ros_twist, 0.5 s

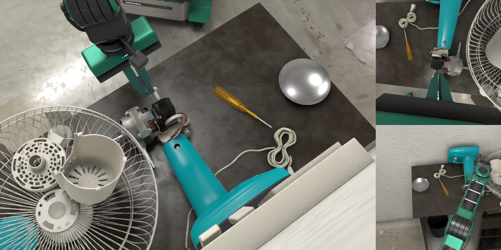R 1051 216 107, 5 21 -98, 65 -75 -13, 5. Camera 1404 372 901, -34 -6 -94, -17 98 0

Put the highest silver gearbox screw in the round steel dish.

twist: {linear: {x: -0.070, y: 0.184, z: 0.004}, angular: {x: -0.03, y: -0.10, z: 0.01}}
gripper: {position: 0.000}
